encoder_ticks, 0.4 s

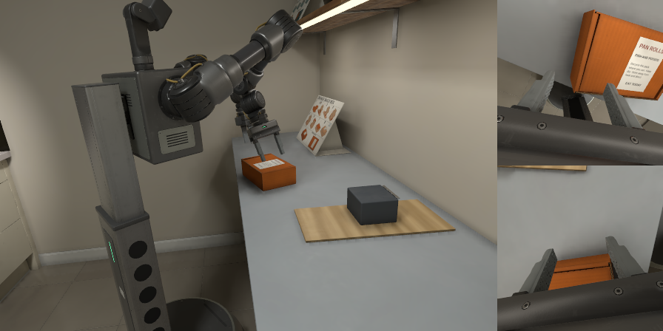R joints 119 7 -127 132 -70 10 132, 395 -220 157, 5 -40 -92, -95 28 -17, 70. L joints 104 13 -107 102 -63 11 -16, 499 42 153, 0 -19 -98, -29 -94 18, 70. Torso joints 781. Base. Camera -358 -1041 490, 58 75 -31, 77 -63 -8
3406,2129,606,3547,1252,2163,3545,70,3234,2200,832,3210,1335,2174,1863,70,781,0,0,2048

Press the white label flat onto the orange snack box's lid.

3406,2131,606,3549,1252,2162,3545,70,3251,2277,814,3204,1327,2192,1779,70,781,0,0,2048
